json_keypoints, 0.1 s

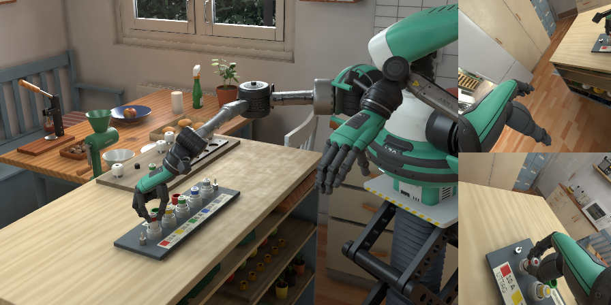R 673 -270 79, 3 -1 -100, 89 -45 3, 12, tips 14 32 125, 25 54 126, 6 62 126, -10 43 56, -22 42 51. L 443 171 298, 0 0 -100, -100 0 0, 96, tips 15 12 123, 21 -106 124, 4 -106 125, -13 -107 122, -28 -104 102. Base. Camera 1123 884 747, -47 -80 -38, -86 52 -2
{"right": {"points": [670.2, -269.4, 199.4, 659.2, -262.8, 79.1, 687.5, -277.1, 79.9], "thumb": [14.4, 31.6, 124.8], "index": [24.6, 54.5, 125.7], "middle": [5.9, 62.2, 125.6], "ring": [-10.2, 42.7, 55.5], "little": [-21.9, 41.7, 50.6]}, "left": {"points": [443.4, 170.6, 417.8, 385.3, 170.5, 297.9, 501.3, 170.6, 297.8], "thumb": [15.1, 12.0, 123.1], "index": [21.1, -105.7, 124.2], "middle": [4.0, -106.2, 125.3], "ring": [-12.5, -106.9, 121.5], "little": [-28.1, -104.4, 102.2]}, "base": [0.0, 0.0, 0.000]}

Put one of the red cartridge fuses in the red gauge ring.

{"right": {"points": [669.6, -270.4, 195.5, 663.8, -266.5, 75.3, 681.7, -275.6, 75.8], "thumb": [13.8, 43.5, 121.5], "index": [24.0, 52.4, 125.1], "middle": [5.6, 54.2, 122.5], "ring": [-10.5, 42.2, 56.1], "little": [-21.5, 41.7, 50.6]}, "left": {"points": [443.2, 170.7, 417.8, 385.2, 170.7, 297.8, 501.2, 170.7, 297.7]}, "base": [0.0, -0.1, 0.000]}
